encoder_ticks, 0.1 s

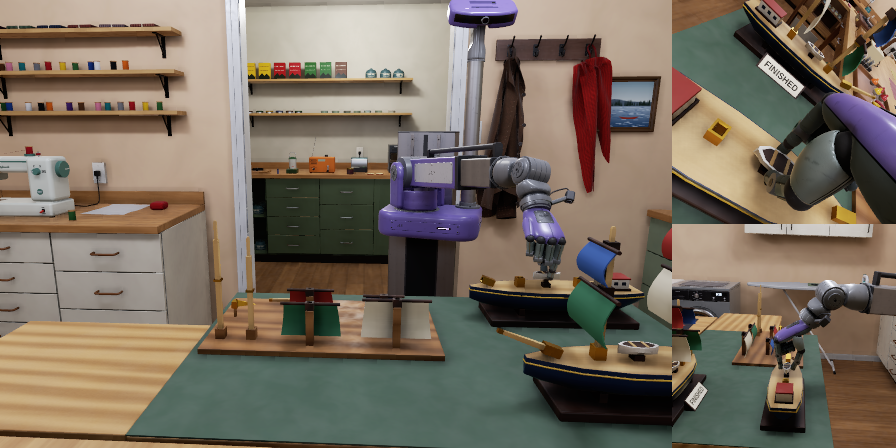R joints -35 95 125 -13 -61 22, 645 390 106, -1 0 -100, 96 28 -1, 3, tips 15 30 122, 16 63 122, 7 32 70, -8 29 65, -17 31 57. Torso joints 615. Base. Camera 1688 287 406, -92 -33 -20, -34 94 0
1651,3130,125,1903,1356,2294,3,15,30,122,16,63,122,7,32,70,-8,29,65,-17,31,57,615,0,0,2048

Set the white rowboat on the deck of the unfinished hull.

1651,3124,124,1903,1361,2296,0,17,46,116,17,49,119,7,32,70,-8,29,63,-16,31,57,615,0,0,2048
